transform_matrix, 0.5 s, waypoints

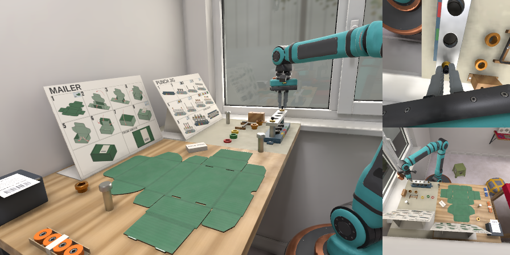R 361 -271 107, 0 0 -100, 95 32 0, 12. Camera 228 881 331, 46 -85 -27, -89 -46 -7
matrix: -0.316 0.949 0.001 0.361 0.949 0.316 -0.005 -0.271 -0.005 -0.001 -1.000 0.107; gripper: 0.012

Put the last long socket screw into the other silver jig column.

matrix: 0.271 0.962 -0.002 0.361 0.962 -0.271 -0.005 -0.271 -0.005 -0.001 -1.000 0.103; gripper: 0.000
